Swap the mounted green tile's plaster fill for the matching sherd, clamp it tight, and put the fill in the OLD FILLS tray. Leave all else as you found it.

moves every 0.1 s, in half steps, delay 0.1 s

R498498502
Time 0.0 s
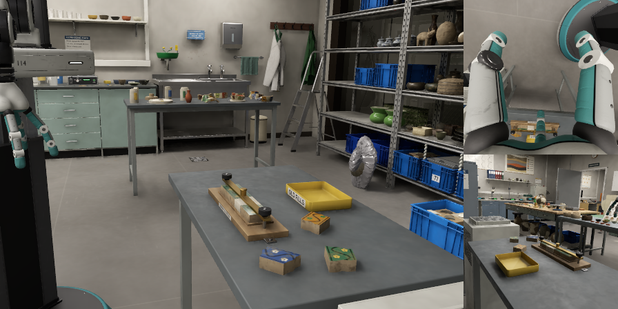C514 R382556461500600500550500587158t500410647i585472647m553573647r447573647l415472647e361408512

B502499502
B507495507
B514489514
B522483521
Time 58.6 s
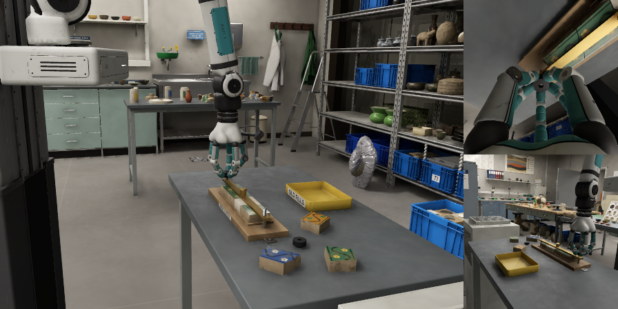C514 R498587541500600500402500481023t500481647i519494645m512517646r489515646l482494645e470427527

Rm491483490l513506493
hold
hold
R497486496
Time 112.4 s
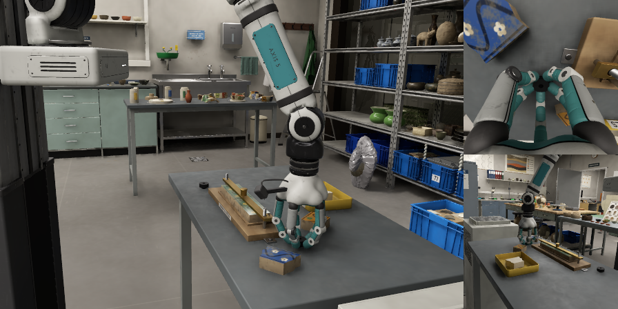C514 R538600456500600500552500585024t500481646i519494646m512516646r488517646l482495646e485451471

Ri484506491l516504491
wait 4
R498498498
hold
hold
hold
R498480500500490500500
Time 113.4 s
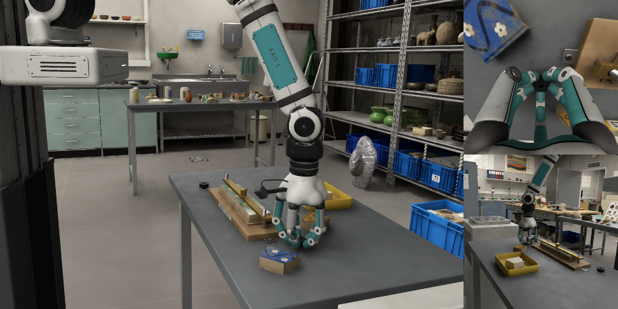C514 R538600456500600500552500585024t500481645i519494646m512516646r488516646l482495646e485451470

R498458500500476500500
R494438503500448500500t500511495i485507491r512486491l517503491
R489428508500420500500
R482430515500406500500
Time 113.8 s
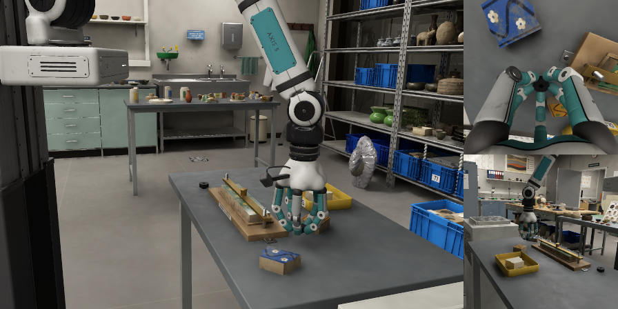C514 R537591456500600500526500597023t500481646i519494646m512516646r488516646l482494646e483445471

R471442523500400500500
R458460531500398500500
R451478538500398502500
R444494543500402502500
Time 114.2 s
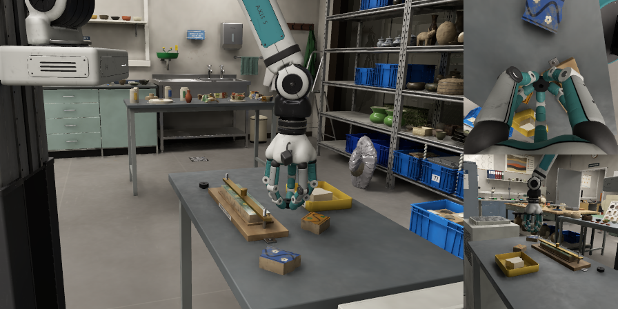C514 R529580463500600500445500583023t500481646i519494646m512516646r488516646l482494646e477430476

R444504543500408500500
R458514531500430500500
R474520518500456500500
R489516508502478500500
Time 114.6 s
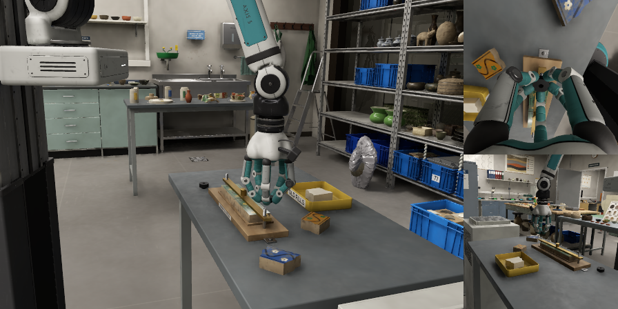C514 R520582470500600499411500546023t500481646i519494646m512516646r488516646l482494646e476427479

hold
R498498498
hold
hold
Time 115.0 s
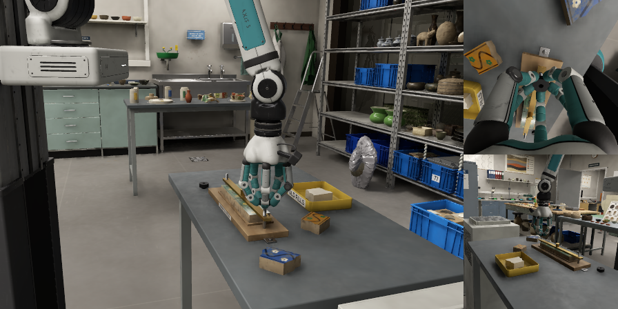C514 R520583471500600500409500541023t500481646i519494646m512516646r488516646l482494646e477428479

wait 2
R500500498
R500502498t500511494m490487491r512486490
R500506498
R498506498
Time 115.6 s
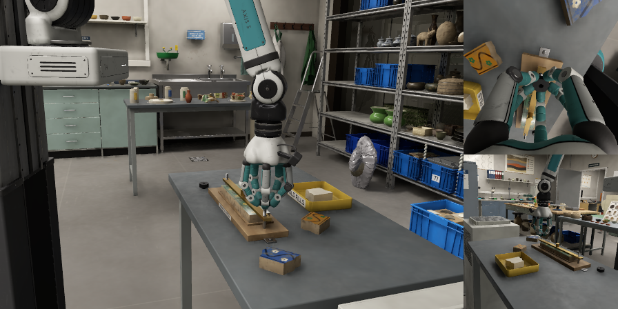C514 R520584470500600500409500541023t500481646i519494646m512516646r488516646l482494646e477429479

R498506498
R498508500
R498508500
R498508498
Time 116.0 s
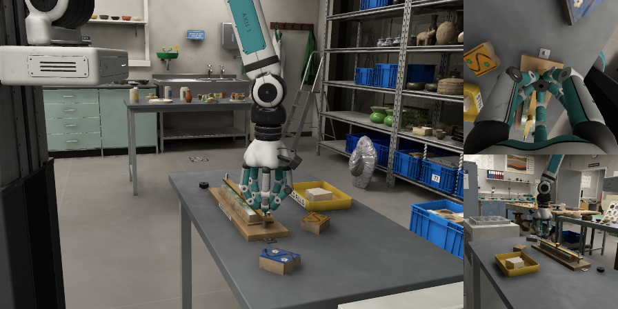C514 R520586471500600500409500541023t500481646i519494646m512516646r488516646l482494646e478430479

R500508498
R500506500
R498506500498500500500
R498506498
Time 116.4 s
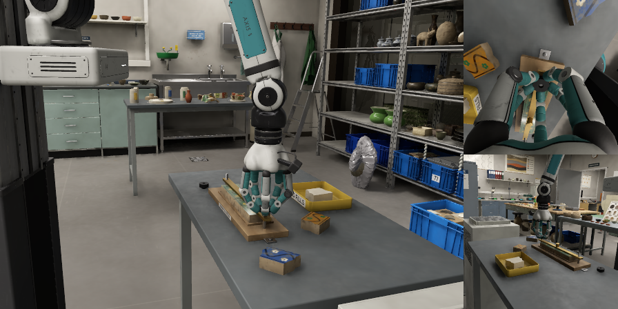C514 R520587470500600500409500541023t500481646i519494646m512516646r488516646l482494646e479432478

Ri485507491r513486489
R498500498
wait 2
R498500498500544500500
R498500498500588500500
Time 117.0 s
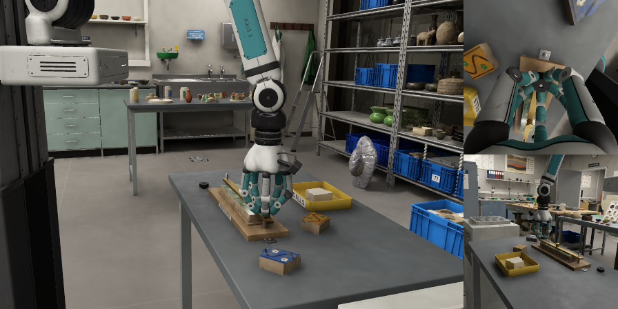C514 R520588471500600499409500541023t500481646i519494646m512516646r488516646l482494646e479432479

R498500498500604500500
R498500498500606500500
R498500498500606500500
R498500498500604500500
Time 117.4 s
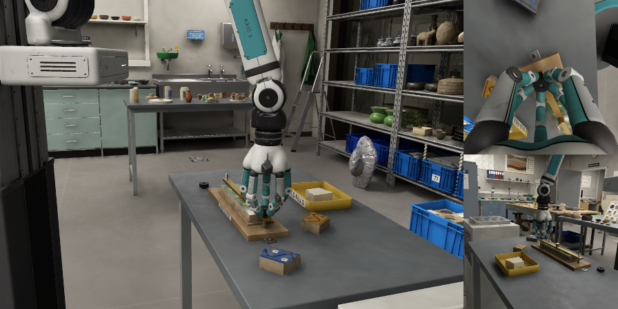C514 R520588470499600500468500595023t500481646i519494646m512516646r488516646l482495646e479432478

R498500498500604500500
R498500500500606500500
R498500500500606500500
R500500500500606500500
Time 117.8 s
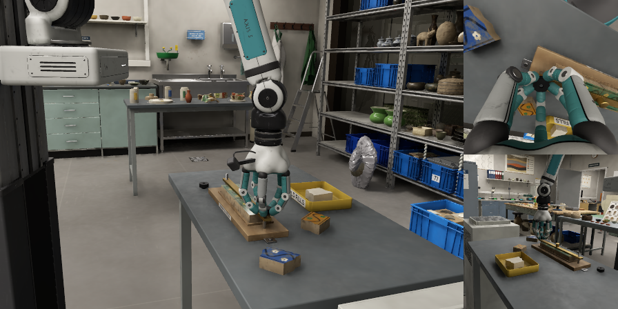C514 R520588470499600500536500593023t500481646i519494646m512516646r488516646l482495646e479432478

R500500500500606500500i485509491r512487490l516502491
R500500500500606498500
R500500500500606498500
R500500500500604500500
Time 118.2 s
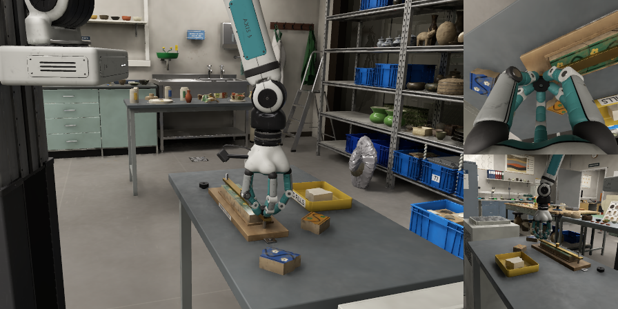C514 R520588470500600500592500540023t500481646i519494646m512516646r489516646l482494646e479432478

R500500498500604500500
R500500498500606500500
R500500500500606498500
R500500498500606498500
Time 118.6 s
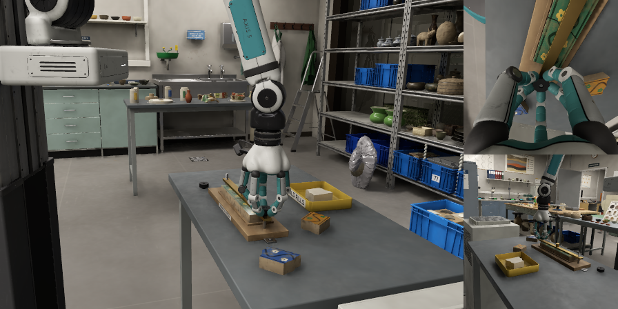C514 R519588470500600500593500463023t500481646i519494646m512516646r489516646l482494646e479432478

R502500498500606500500
R502500498500606500500
R500500498500604498500
R500500498500604498500m489488492
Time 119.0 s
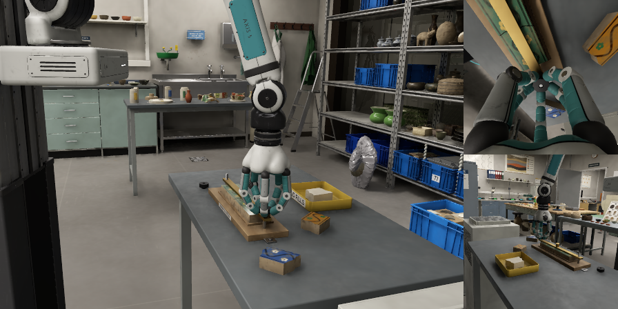C514 R520588471500600500529500404023t500481646i519494646m512516645r488516646l482494646e479432479

R500500498500606500500
R500500498500606500500
R500500498500606498500
R500500498500606498500
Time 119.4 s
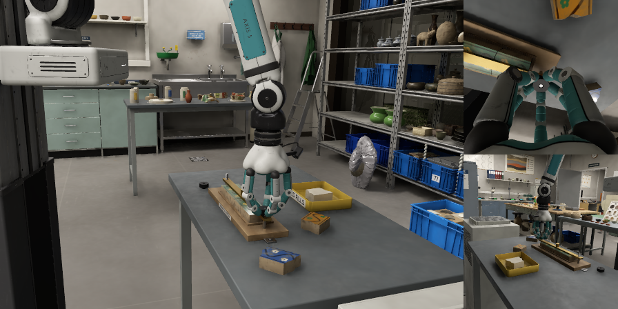C514 R520588471500600500452500412023t500481646i519494646m512516646r488516646l482494646e479432479

R499500496500604500500t500510495i486508492m491489493r511488492l515502493
R499500496500604500500t500505498i494504497m496495497r505494497l507501497
R500500498500606500500t500499500i500500501m501500500r501500500l501500500
R500500498500578500500i501500500r500501500l500500499
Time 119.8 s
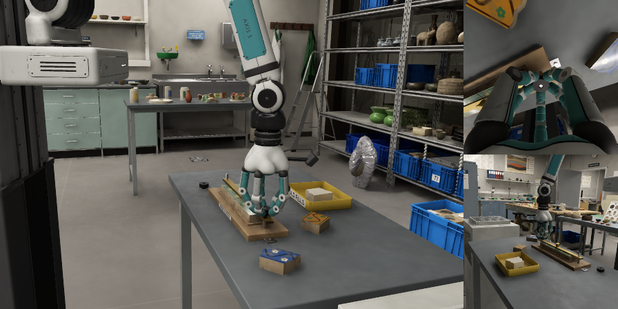C514 R520588471500600500407500463024t500481646i519494646m512516646r488517646l482494646e479432479

R498502498500536500500t500499500m500501500l500499500
Ri501500499r500500499l500499499
R498500498t500498500i502500500m501502500r499501500l499499500
Rt500493500i506499500m503505500r496505500l494497500
